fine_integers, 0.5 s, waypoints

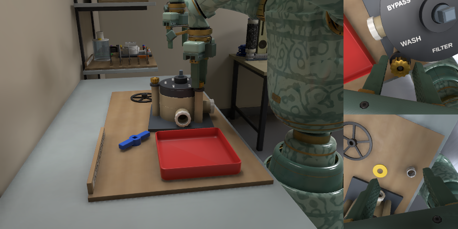R 462 -262 219, 0 0 -100, -82 -57 0, 65. L 446 75 155, -1 -1 -100, -62 -78 1, 38. Base. Camera 622 858 372, -11 -92 -37, -99 12 -2
46218,-26173,21932,27768,-14610,5,6538,44637,7468,15452,29538,-10316,-112,3788,0,0,0

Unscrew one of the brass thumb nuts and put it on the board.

46213,-26160,21931,27765,-14625,17,6538,44601,7534,15458,19932,-24081,52,3788,-1,-2,0
